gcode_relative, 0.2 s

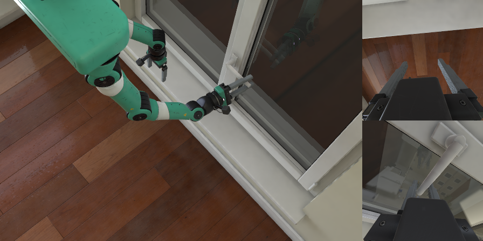R 498 -394 769, 98 -20 8, 1 41 91, 26. L 332 -51 569, 0 0 -100, 0 -100 0, 80. Base. Camera -339 -827 2316, 31 28 -91, 75 -66 5

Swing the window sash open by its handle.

T1 G91 G1 X-15.1 Y-2.6 Z1.1 A3.0 B-0.4 C2.2 S0.0
